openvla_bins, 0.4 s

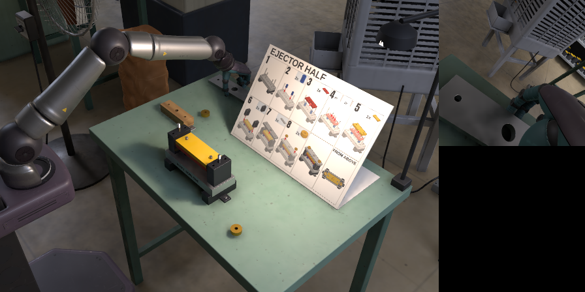R 54 -203 1655, 1 76 65, 73 -44 51, 58, tips 15 8 124, 24 81 126, 6 81 125, -10 40 66, -21 39 59. Base. Camera 918, 0 -77 -64

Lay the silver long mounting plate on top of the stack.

128 128 128 128 128 128 100 130 149 121 126 116 125 127 117 124 128 128 124 128 129 126 128 128 128
